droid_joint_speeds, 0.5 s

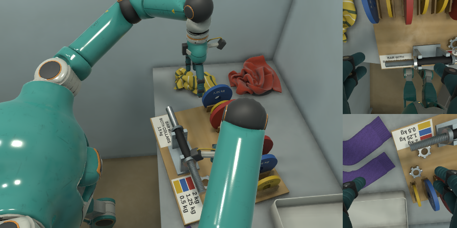R joints 122 57 -68 93 109 -102 -19, 495 -109 250, -2 3 -100, 7 100 3, 103, tips 0 -61 145, 12 59 147, -12 59 147. L joints 119 74 -64 99 -72 107 -31, 489 227 276, 2 1 -100, 4 -100 -1, 103, tips 0 61 146, 12 -59 147, -12 -59 147. Torso joints 405. Base. Camera 349 -384 826, 7 65 -76, 99 -12 -1

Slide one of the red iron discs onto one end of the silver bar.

[-0.20, -0.24, -0.11, -0.04, -0.16, 0.32, 0.29, 0.45, 0.000, 0.022, 0.001, 0.000, -0.037, 0.001, 0.000, -0.037, 0.001, -0.07, -0.20, -0.15, -0.34, -0.29, -0.19, -0.13, 0.43, 0.000, -0.021, 0.000, 0.000, 0.032, 0.000, 0.000, 0.032, 0.000, 0.000, 0.000, 0.000, 0.000]
